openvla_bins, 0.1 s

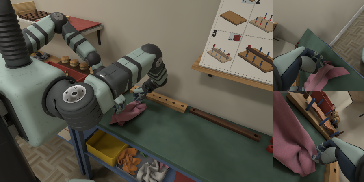R 10 61 1069, -2 81 58, -75 -40 53, 7, tips 13 28 105, 18 49 106, 4 46 106, -10 47 102. L -91 100 897, -2 82 57, -84 -33 44, 0, tips 14 -35 102, 23 -42 104, 4 -39 106, -11 -38 102. Base. Camera 694, 2 -81 -58

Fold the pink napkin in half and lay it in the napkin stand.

128 128 128 128 128 128 0 128 129 128 128 127 128 128 127 128 128 127 128 128 128 128 128 128 128 0 128 128 128 128 128 128 128 128 128 128 128 128 128 128 128
